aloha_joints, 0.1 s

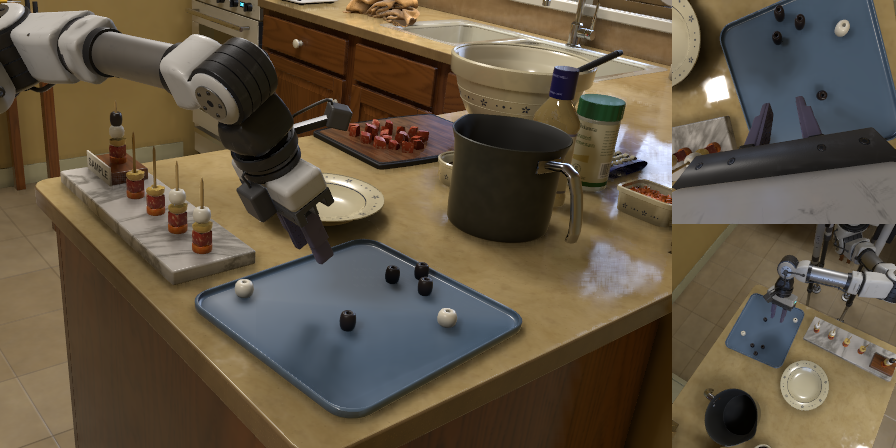R joints -43 108 74 124 94 86 -77, 687 -157 87, 46 -6 -88, -12 -99 0, 33. Torso joints 565. Camera 142 -720 466, 66 63 -41, 71 -70 7
[-0.755, 1.880, 1.297, 2.159, 1.636, 1.502, -1.337, 0.30, 0.565]

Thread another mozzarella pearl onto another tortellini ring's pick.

[-0.611, 1.886, 1.381, 2.029, 1.680, 1.482, -1.343, 0.30, 0.565]
